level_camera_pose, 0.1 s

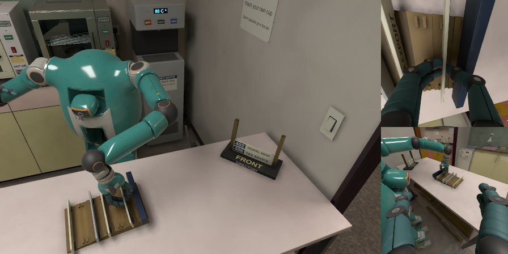R -734 520 808, 85 31 -44, -45 -3 -89, 126, tips 0 -75 146, 12 74 147, -12 74 147. L -219 778 561, 25 96 11, 88 -27 40, 1, tips 0 8 144, 12 -10 146, -12 -10 146. Base. Camera 842, 2 61 79, 100 -4 0
R317630452585531456455497411126t500500500i500500500m500500500 L445695390525596511588473540001t500500500i500500500m500500500 B500500500

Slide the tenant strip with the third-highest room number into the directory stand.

L445689390525596511588473540000t500481489i500518491m500517492
